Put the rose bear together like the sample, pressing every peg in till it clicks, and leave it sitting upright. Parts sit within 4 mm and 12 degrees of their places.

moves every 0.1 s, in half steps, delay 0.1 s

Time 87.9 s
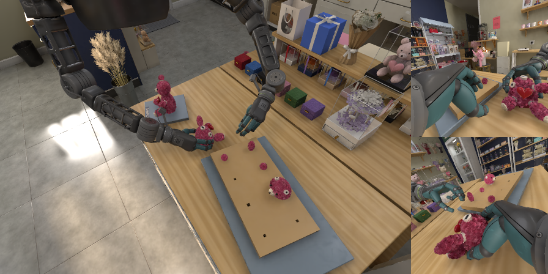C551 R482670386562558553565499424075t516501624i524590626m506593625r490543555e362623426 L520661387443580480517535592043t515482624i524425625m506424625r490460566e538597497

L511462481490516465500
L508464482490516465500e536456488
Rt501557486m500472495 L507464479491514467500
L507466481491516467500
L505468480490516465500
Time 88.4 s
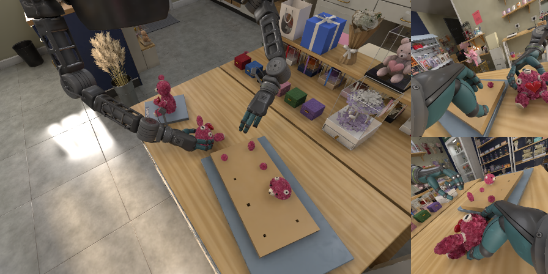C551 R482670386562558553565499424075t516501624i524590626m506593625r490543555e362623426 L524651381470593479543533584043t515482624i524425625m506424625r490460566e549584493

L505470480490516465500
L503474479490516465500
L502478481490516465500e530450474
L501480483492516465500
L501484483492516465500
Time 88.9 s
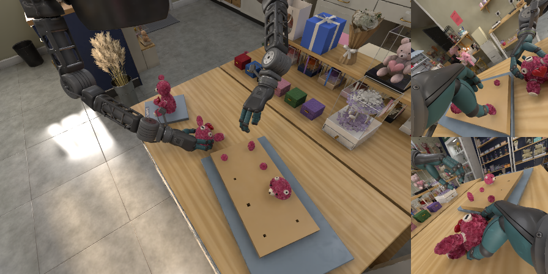C551 R482670386562558553565500424075t515501624i524590626m506593625r490543555e362623426 L527644375497596473563523574043t515482624i524425625m506424625r490460566e556572487

L500490480490514465500
L499498482490514465500
L499506484489516466500
L500522487491516467500
Rt500557486m500472495 L499538488491514467500
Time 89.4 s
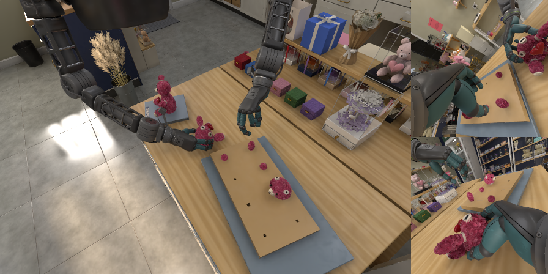C551 R482670386562558553565500424075t515501624i524590626m506593625r490543555e362623426 L528644370519591464576509564043t515482624i524425625m506424625r490460566e560563480

L498542490492512474500
L495540496497508483500
L498524499
hold
hold
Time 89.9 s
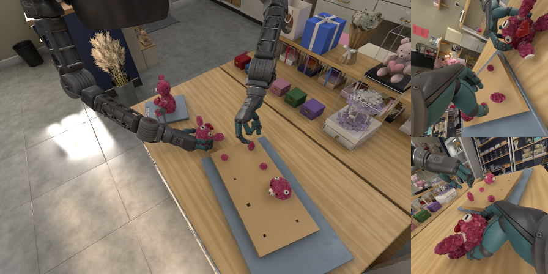C551 R482670386562558553565500424075t515501624i524590626m506593625r490543555e362623426 L527652368530586459582499558043t515482624i524425625m506424625r490460566e557573479

hold
L502516501497500501500
L504532502496498500500
L501546503
L499550502
L499544502498500499500
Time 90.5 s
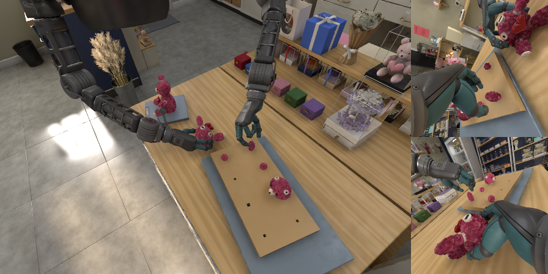C551 R482670386562558553565500424075t515501624i524590626m506593625r490543555e362623426 L528657369531585458581500558043t515482624i524425625m506424625r490460566e556577480

L499534502
L499518502
L500508500
hold
hold
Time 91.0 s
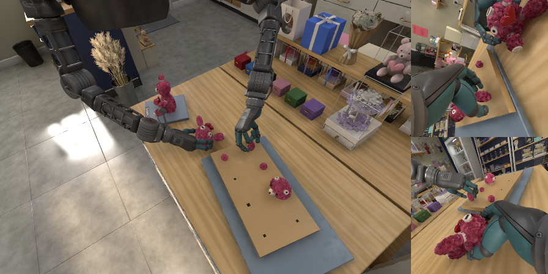C551 R482670386562558553565500424075t515501624i524590626m506593625r490543555e362623426 L528664369531585457581500558043t515482624i524425625m506424625r490460566e553582480

Lt501493500i497507500m498507500
Lt502478500i499509501m498510502
Lt504471496i499518495m499518493
Lt504471494i499518495m500518493
Lt506465487i499518494m501517492
Lt506462484i498518494m501516491
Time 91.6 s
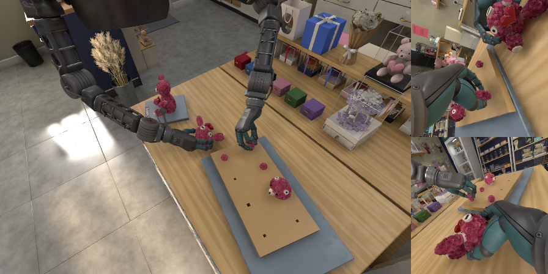C551 R482670386562558553565500424075t515501624i524590626m506593625r490543555e362623426 L528664369531585457581500558018t516469625i523433625m504439622r490460566e554582480

Lt505461483m501516491
Lt504461482i498519493
hold
hold
L498488499
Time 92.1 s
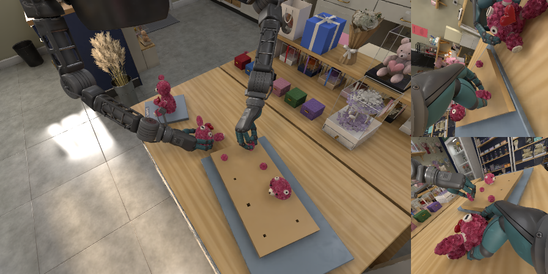C551 R482670386562558553565500424075t515501624i524590626m506593625r490543555e362623426 L528664369531585457581499558017t516468626i523433625m504439622r490460566e554582480

L500474500
L500458500504498506500
L497452501508494512500
L492458503512490521500
L486468507516488527500
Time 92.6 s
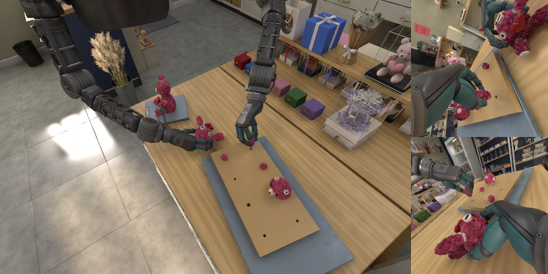C551 R482670386562558553565500424075t515501624i524590626m506593625r490543555e362623426 L528656369528588461580502561016t516467626i524433625m504440622r490460566e557574479

L483478508519488531500
L481486507519488531500
L481494509519488531500
L479496508519488531500
L478498510519488531500
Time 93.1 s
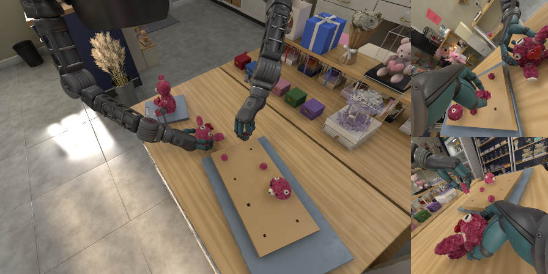C551 R482670386562558553565500424075t515501624i524590626m506593625r490543555e362623426 L523652371508597476571511569016t516467626i524433625m504440622r490460566e558571477

L476502509519488531500
L478504510519488531500
L475506511519488531500
L477508511520486529500
L474512512520486529500
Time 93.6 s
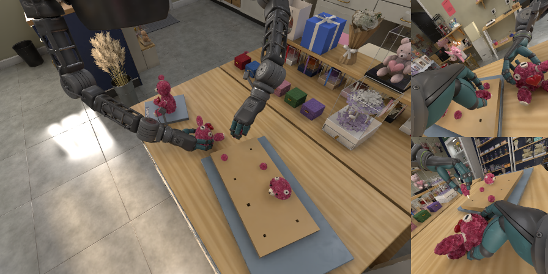C551 R482670386562558553565500424075t515501624i524590626m506593625r490543555e362623426 L516652374481598494558517580016t516467626i524433625m504440622r490460566e556578477

L473514512519488531500
L470514513519488531500
L467516514519488531500
L466518515518488528500
L467520514515490525500
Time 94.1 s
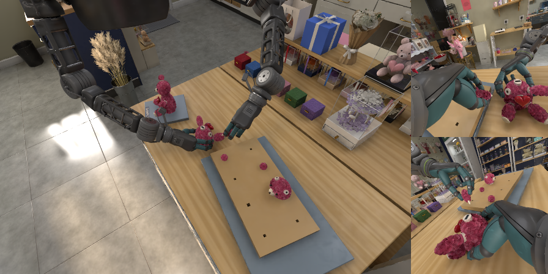C551 R482670386562558553565500424075t515501624i524590626m506593625r490543555e362623426 L508655378458591505546516587016t516467626i524433625m504440622r490460566e553584477

L473516512511492518500
L481510507507496510500
hold
hold
hold
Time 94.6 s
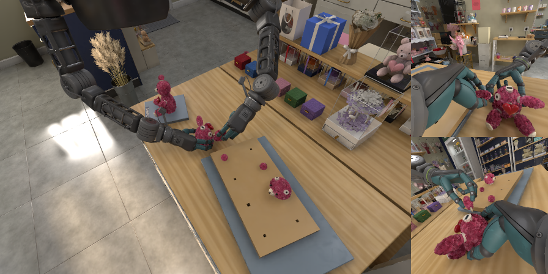C551 R482670386562558553565500424075t515501624i524590626m506593625r490543555e362623426 L502658380446584510539514591016t516467626i524433625m504440622r490460566e550589478

L498504504504504502500
L496508505505510503500
L489510504505508503500
L487508505
L486508507
L487506505
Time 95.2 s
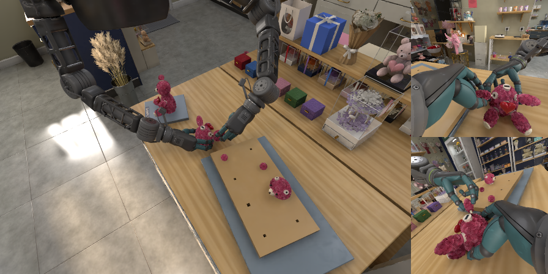C551 R482670386562558553565500424075t515501624i524590626m506593625r490543555e362623426 L500660381445582515543512590016t516467626i524433625m504440622r490460566e549590476

L487506505
Rt499557486m501472495 L487506505
hold
hold
L499502502
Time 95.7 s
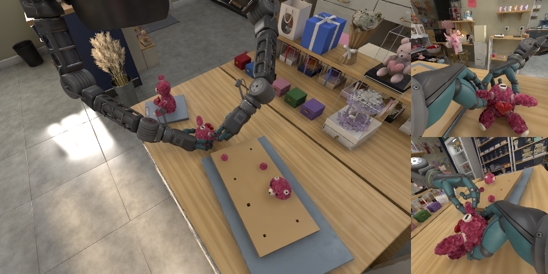C551 R482670386562558553565500424075t515501624i524590626m508593625r490543555e362623426 L497661382445582515543512590016t517468626i524433625m504440622r490460566e549591477

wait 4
L497502501
hold
hold
Rt501557486m499473495
hold
R499508502 L497502503
R504508502 L491504505
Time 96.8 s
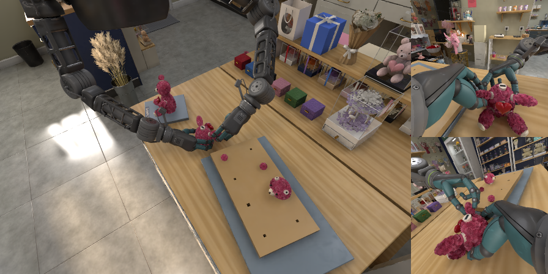C551 R482670386562558553565500424075t515501624i525590626m508593625r490543555e362623426 L497661382445582515543512590016t517467626i524433625m504440622r490460566e549591477

R507508499 L489506506
R512508499 L486506507
R514508498t505559485i497473497m498474495 L482508510
R517508497 L478510510
R520508496 L474512512
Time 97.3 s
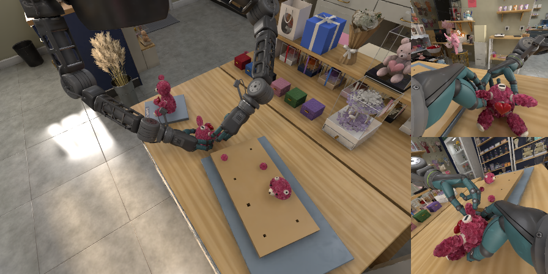C551 R483670385561558554566501425075t516498624i524587625m507590624r490543555e363622425 L496662382446583514542512590016t515468626i523434624m504439622r490460566e548591477

R523506497 L471512515
R523506497 L470514517
hold
Ri498479498m499480497 Lm501514493
hold
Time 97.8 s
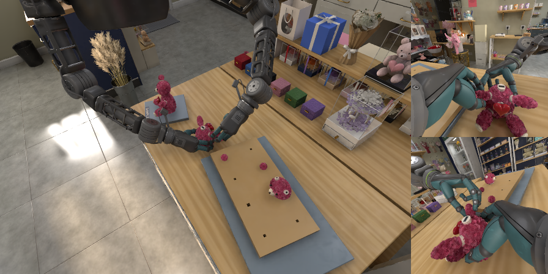C551 R484670385561558553566500425074t517495624i524583625m506586623r490543555e364622425 L496662382446583514542512590016t513468626i523434624m503439622r490460566e549591477

hold
R504506506 L482508510t504479494i499509498m502507497
R491506509 L494504504t501500500i500501500m501500500
R489508510 L497504501t500503500i500498500m501498500
R490508508t502560486i497475497m500477496 L497502501t500504500i500496500m500497500
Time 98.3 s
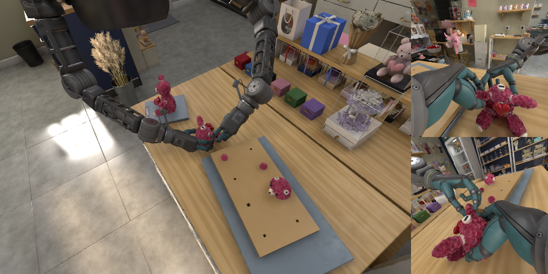C551 R483670385562558553565499424074t517499624i524586626m506589624r490543555e363623426 L496662382446583515542512590018t513469626i523433625m502438622r490460566e548591477

Rt502557486i497472497m500474495 L497502501t501514498i500489500m500488501
L501500498t502527498i500475501m500471503
L511496496t502533498i500467500m502463503
L521490492t501524499i500477500m503474501
L532484488i500492500m503491500
